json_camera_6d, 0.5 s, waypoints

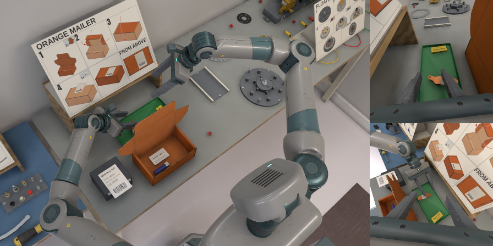R -108 -141 1313, -65 41 64, -3 -86 52, 84. L -227 -17 1495, 45 -8 89, 71 63 -30, 56. Base. Camera 1360, 9 -51 -86
{"right": {"position": [-0.108, -0.141, 1.313], "rotation": [-0.755, -0.316, -0.574, -0.035, -0.856, 0.517], "gripper": 0.084}, "left": {"position": [-0.227, -0.017, 1.495], "rotation": [0.539, -0.771, -0.339, 0.715, 0.631, -0.302], "gripper": 0.056}, "base": [0.000, 0.000, 0.000]}

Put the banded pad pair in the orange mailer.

{"right": {"position": [-0.073, -0.111, 1.510], "rotation": [-0.585, 0.094, -0.806, -0.609, -0.707, 0.359], "gripper": 0.084}, "left": {"position": [-0.227, -0.017, 1.495], "rotation": [0.539, -0.771, -0.339, 0.714, 0.632, -0.302], "gripper": 0.056}, "base": [0.000, 0.000, 0.000]}
